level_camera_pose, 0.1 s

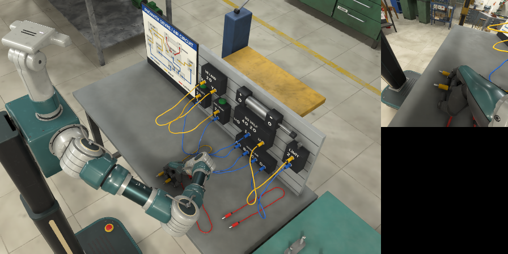R -87 1280 842, -36 89 -26, -58 0 82, 10, tips 17 29 106, 17 65 108, 6 43 74, -10 41 66, -22 39 60. Base. Camera 1277, 0 74 67, 100 0 0
R478820461464589474442500582010t500500500i500500500m500500500r500500500l500500500 B500500500

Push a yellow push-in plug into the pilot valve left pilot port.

R478820461465589472437500578003t500505500i500495500
